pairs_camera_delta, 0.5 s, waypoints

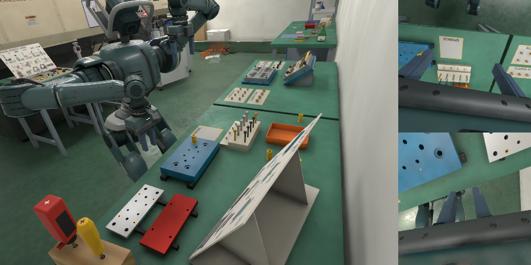R -172 42 781, 9 85 52, -56 47 -68, 29. L -66 -340 988, 9 85 52, 56 -47 68, 110. Base. Camera 565, -9 -85 -52

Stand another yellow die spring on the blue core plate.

R: position x=+1 y=+0 z=+0 rotation rx=-0.1 ry=-0.1 rz=+0.2 | L: position x=+2 y=+0 z=+1 rotation rx=-0.1 ry=-0.1 rz=+0.1 | base forward=+57 left=-38 turn_left=-9.8
